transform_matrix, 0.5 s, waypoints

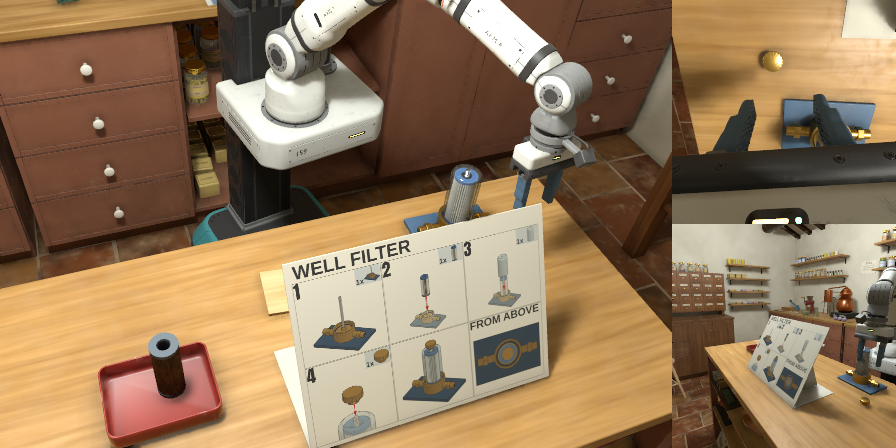R 702 138 154, 10 -1 -99, -6 -100 1, 56. Camera 1261 -674 956, -59 40 -70, 51 86 6
matrix: 0.993 -0.063 0.100 0.702 -0.062 -0.998 -0.015 0.138 0.101 0.008 -0.995 0.154; gripper: 0.056

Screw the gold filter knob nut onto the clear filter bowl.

matrix: 1.000 -0.022 0.001 0.732 -0.022 -1.000 -0.007 0.152 0.001 0.007 -1.000 0.062
